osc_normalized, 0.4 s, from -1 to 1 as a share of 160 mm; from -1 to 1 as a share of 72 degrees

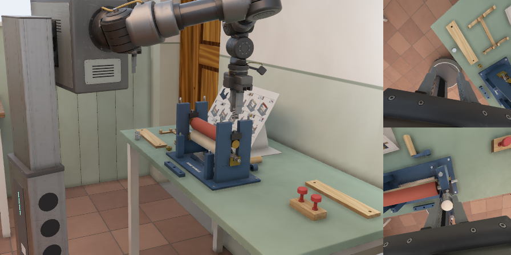R 462 -317 267, 0 1 -100, -20 -98 -1, 23. L 417 332 323, 0 0 -100, 48 -88 0, 43. Base. Camera -504 -1303 582, 60 76 -27, 79 -61 3

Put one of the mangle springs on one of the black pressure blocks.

[-0.001, -0.002, -0.122, 0.000, 0.000, 0.000, 0.81, 0.000, 0.000, 0.000, 0.000, 0.000, 0.000, 0.22, 0.000, 0.000, 0.000]
